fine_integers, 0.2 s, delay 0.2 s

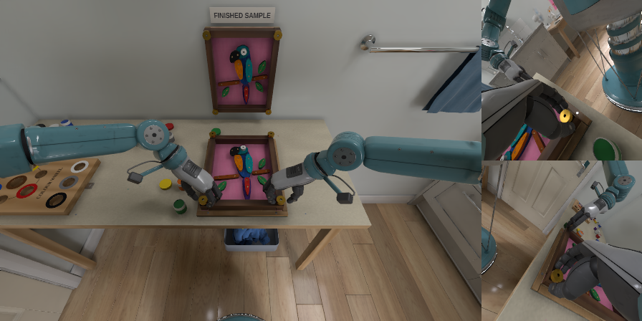R 452 -115 63, 0 -1 -100, 15 99 -1, 30, tips 15 24 124, 24 70 125, 7 69 125. L 451 107 65, 0 1 -100, 31 95 1, 30, tips 15 -24 125, 24 -69 125, 6 -69 125. Base. Head 0 49. Camera 165 0 553, 66 0 -75, 0 -100 0
45246,-11489,6297,2305,31279,-154,3018,1489,2398,12449,2408,6955,12500,671,6879,12492,45070,10695,6459,4866,31024,107,3004,1524,-2403,12454,2402,-6922,12535,637,-6892,12526,0,0,0,0,8487

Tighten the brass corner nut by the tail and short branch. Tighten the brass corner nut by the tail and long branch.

45117,-11348,6360,-6344,30754,-13,3022,1490,2411,12449,2408,6961,12497,673,6887,12489,45079,10737,6447,-3620,31179,92,2964,1523,-2415,12455,2399,-6875,12532,636,-6879,12533,1,6,0,-12,8489
